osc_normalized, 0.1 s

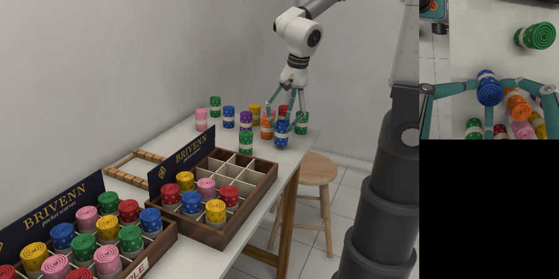R 340 -294 84, 15 -5 -99, 89 -43 15, 38, tips 0 -24 199, 22 13 199, -24 13 199. Base. Camera 28 640 531, 48 -75 -46, -85 -53 -2

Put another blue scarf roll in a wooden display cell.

[0.028, 0.087, 0.092, 0.001, 0.000, 0.023, 0.73, 0.000, 0.000, 0.000, 0.000, 0.000, 0.000, 0.000, 0.000, 0.000, 0.000, 0.000, 0.000]
